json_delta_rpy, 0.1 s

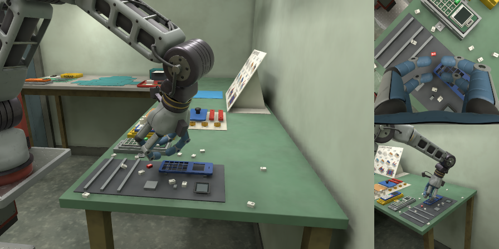R 825 -73 878, -33 33 -88, 71 70 0, 16, tips 18 -16 131, 18 16 130, -18 16 131, -18 -16 130. Base. Camera 964 -663 1141, -11 95 -31, 99 12 0

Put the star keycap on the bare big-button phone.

{"arm": {"position": {"x": 8.8, "y": -10.2, "z": -3.8}, "rotation": {"roll": -0.1, "pitch": -0.1, "yaw": -4.5}, "grip": 0.13}}
